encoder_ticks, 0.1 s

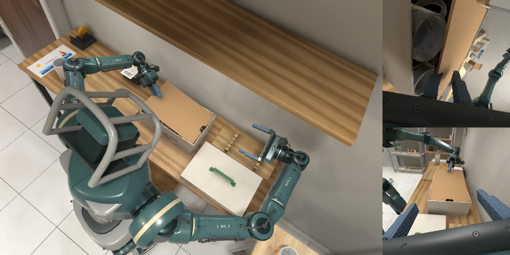R joints 81 45 -76 57 -23 92 -105, 533 -200 288, -22 95 -24, 91 28 30, 110. L joints 69 70 -81 84 -35 76 5, 445 281 147, -6 -86 -51, 13 -51 85, 22. Torso joints 383. Base. Camera -29 -318 1149, 41 31 -86, 73 -67 11
2969,2563,1183,2701,1784,3099,849,110,2830,2839,1128,3001,1650,2908,2101,22,383,0,0,2048

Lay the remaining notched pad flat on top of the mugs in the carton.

2969,2563,1183,2701,1784,3098,849,110,2850,2874,1114,3078,1558,2827,2177,22,383,0,0,2048
